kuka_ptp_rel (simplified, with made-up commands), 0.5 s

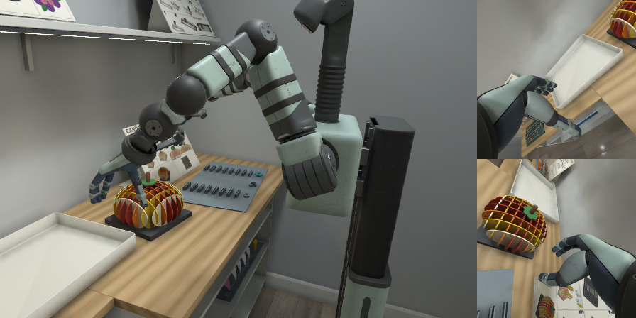R joints 128 17 -11 64 -45 -38 -34, 622 -264 235, 0 2 -100, 65 76 1, 47, tips 13 10 104, 20 69 105, 5 69 105, -8 33 56. L joints 154 -13 -58 122 -55 -10 -15, 439 348 299, 0 0 -100, -100 0 0, 81, tips 13 10 103, 18 -89 104, 3 -89 105, -11 -90 102. Torso joints 731. Base. Camera 51 901 607, 24 -92 -31, -96 -27 4

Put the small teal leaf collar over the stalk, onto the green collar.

R: PTP_REL {A1 0.16, A2 -0.41, A3 0.01, A4 0.19, A5 0.19, A6 0.15, A7 0.15}
R: GRIP(46.6)
L: PTP_REL {A1 -0.14, A2 0.64, A3 -0.20, A4 -0.25, A5 -0.07, A6 -0.03, A7 -0.35}
SET_base({forward 0.1, left -64.7, turn_left -0.07})
